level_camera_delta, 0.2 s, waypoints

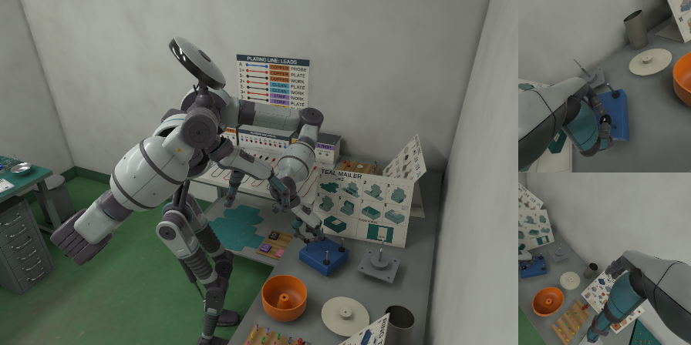R -28 553 789, 1 100 0, 99 -1 -11, 119, tips 21 -14 152, 30 130 154, 6 130 155. L 167 1019 1172, 0 100 0, -93 0 36, 9, tips 25 -37 134, 27 -76 136, 9 -55 78. Base. Camera 1127, -2 51 86, 100 3 0

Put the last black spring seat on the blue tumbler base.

R500500500500500501500t500500500i500500500m500500500 L500517500499500500491t501490496i501509496m500500500 B500500500
